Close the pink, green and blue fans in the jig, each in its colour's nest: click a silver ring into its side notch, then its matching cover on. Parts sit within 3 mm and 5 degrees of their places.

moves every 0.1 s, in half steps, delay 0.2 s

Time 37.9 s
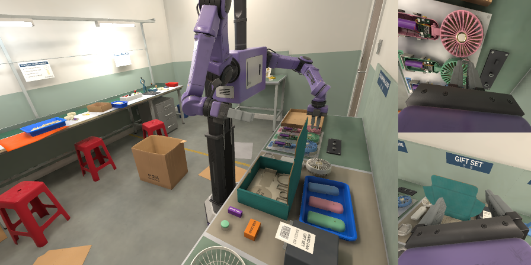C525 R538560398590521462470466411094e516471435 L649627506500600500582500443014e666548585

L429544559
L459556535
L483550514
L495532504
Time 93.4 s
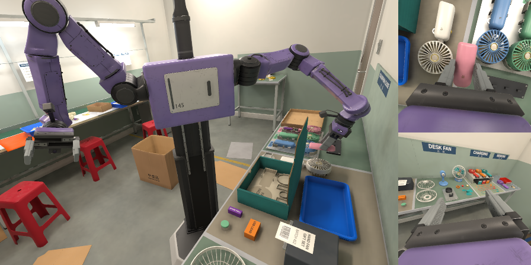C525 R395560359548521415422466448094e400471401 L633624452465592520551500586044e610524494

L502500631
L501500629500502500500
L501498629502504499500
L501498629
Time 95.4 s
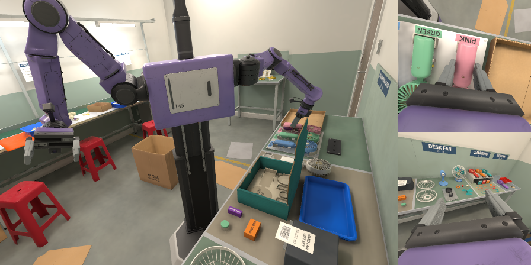C525 R395560359548521415422466448094e400471401 L636632531467592523556500583044e591527516

L503534500
L500530500
L500524500
L500520500
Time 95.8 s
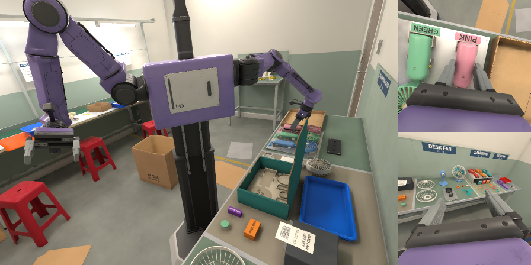C525 R395560359548521415422466448094e400471401 L636637531466591523556500583044e592530515

L500520500
L500522500
L500520500
L500516500
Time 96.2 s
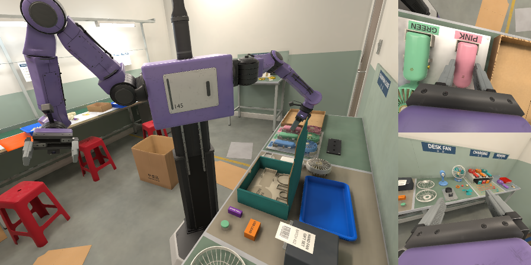C525 R394561359548521415422466448094e400471401 L636638531467592523556500583044e593532515

L500510500
L500502500
hold
hold
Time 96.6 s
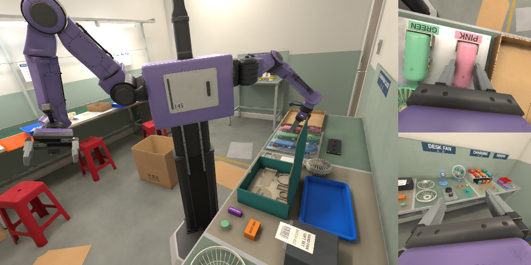C525 R395561359548521415422466448094e400471401 L636638531467592522556500583044e593531515

hold
hold
L500500500500500500512
hold
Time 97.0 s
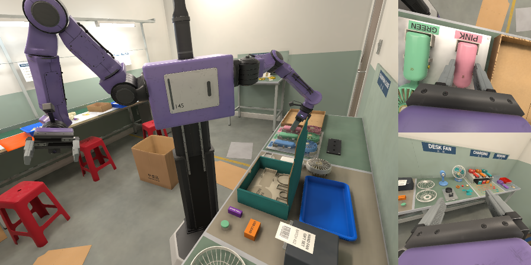C525 R395560359548521415422466448094e400471401 L636638531467592523556500583044e593531515

hold
L500500500
L500490500e495498504
L500470500e492484506
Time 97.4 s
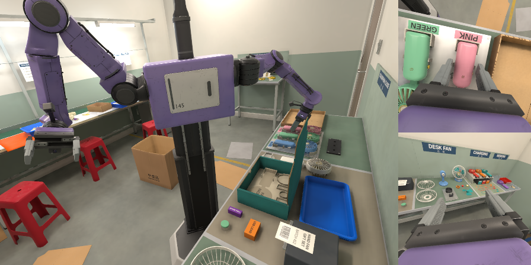C525 R395560359548521415422466448094e400471401 L636638531467592523556500583056e593531515

L498446501e485464510
L498422501e481448511
L498410501e476440509
L500406500e483434501
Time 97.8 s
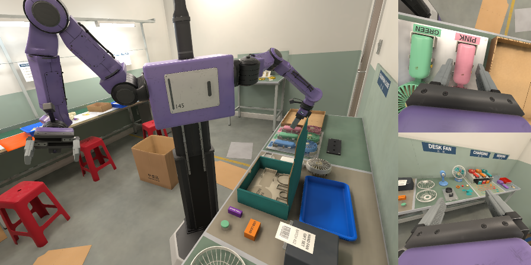C525 R395560359548521415422466448094e400471401 L636630531467592523556500583056e590525517

L499416498e491434492
L499432498e497440487
L500454500e498458488
L500476500
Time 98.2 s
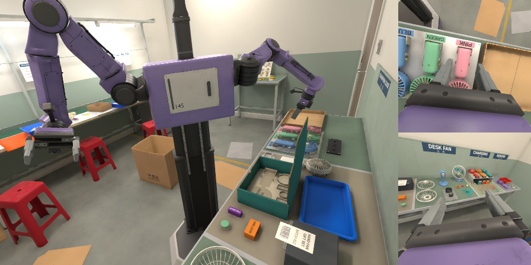C525 R395560359548521415422466448094e400471401 L636615531467592523556499583056e588514516

hold
hold
L500500500
hold
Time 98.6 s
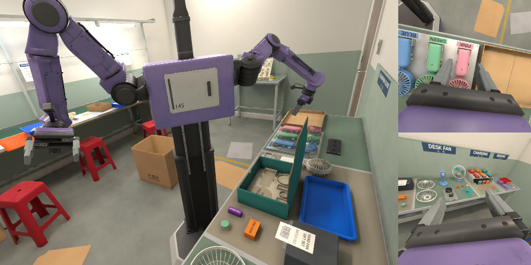C525 R395560359548521415422466448094e400471401 L636612531467592523556500583056e587511515

hold
hold
hold
hold
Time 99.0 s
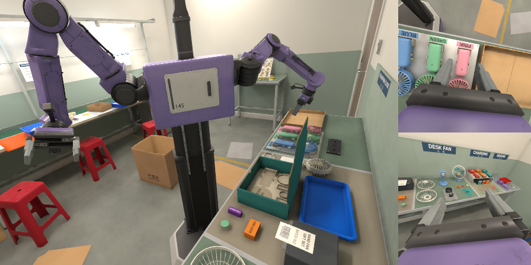C525 R395560359548521415422466448094e400471401 L636612531467592523556500583056e587511515

hold
hold
hold
hold
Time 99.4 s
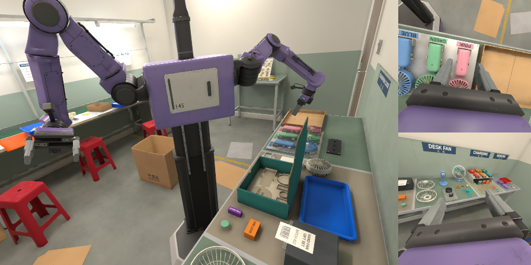C525 R395560359548521415422466448094e400471401 L636612531467592523556500583056e587511515

done
